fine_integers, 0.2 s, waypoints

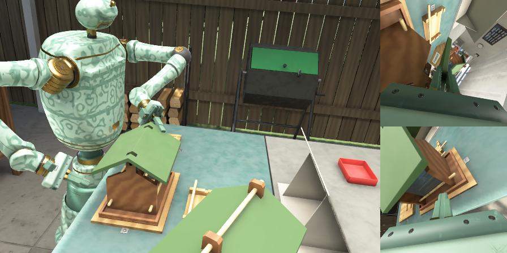R 267 -406 959, 74 40 -53, 7 -84 -54, 0. L 427 -146 1068, 71 -62 -34, 49 10 87, 12. Base. Camera 831 -1140 1608, -25 87 -43, 95 31 6
26655,-40580,95921,-23497,2311,-10772,0,42747,-14642,106791,15544,11364,3049,1174,0,0,0

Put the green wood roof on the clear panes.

26609,-40618,95894,-23503,2321,-10774,0,42747,-14642,106391,15480,11368,2969,36,-2,7,3
